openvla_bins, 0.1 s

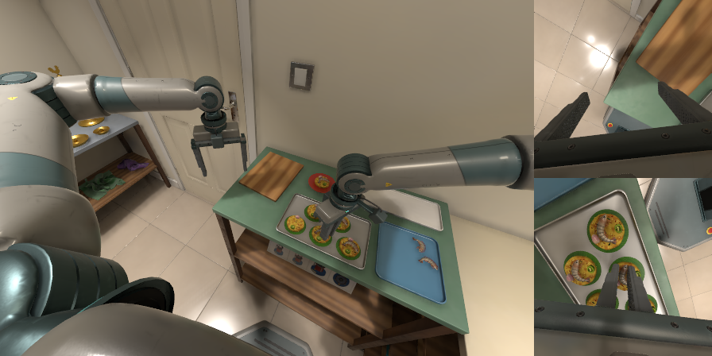R 187 173 597, 0 70 71, -86 37 -36, 16. L -147 -30 668, 0 70 71, 98 -14 13, 128. Base. Camera 578, 0 -70 -71

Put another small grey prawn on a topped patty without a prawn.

130 123 123 128 128 128 31 128 128 128 128 128 128 254 128 128 128
